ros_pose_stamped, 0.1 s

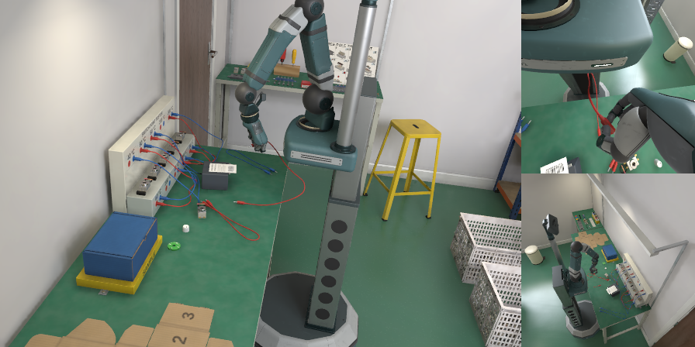R 263 106 1068, 27 -54 -80, -69 47 -55, 0, tips 18 35 106, 19 55 107, 6 45 62. Base. Camera -44 1718 1824, 15 -87 -47, -97 -21 8
pose: {position: {x: 0.2632, y: 0.1063, z: 1.0678}, orientation: {x: -0.407, y: 0.856, z: -0.318, w: 0.007}}
gripper: {position: 0.0002}
thumb: {thumb_x: 0.0183, thumb_y: 0.0352, thumb_z: 0.1060}
index: {index_x: 0.0187, index_y: 0.0553, index_z: 0.1074}
middle: {middle_x: 0.0063, middle_y: 0.0454, middle_z: 0.0623}
base: {forward: 0.0000, left: 0.0000, turn_left: 0.000}

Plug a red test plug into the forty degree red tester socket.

pose: {position: {x: 0.2708, y: 0.1293, z: 1.1166}, orientation: {x: -0.427, y: 0.848, z: -0.311, w: 0.040}}
gripper: {position: 0.0000}
thumb: {thumb_x: 0.0223, thumb_y: 0.0612, thumb_z: 0.0890}
index: {index_x: 0.0247, index_y: 0.0313, index_z: 0.0864}
middle: {middle_x: 0.0063, middle_y: 0.0454, middle_z: 0.0619}
base: {forward: -0.0001, left: 0.0000, turn_left: 0.000}
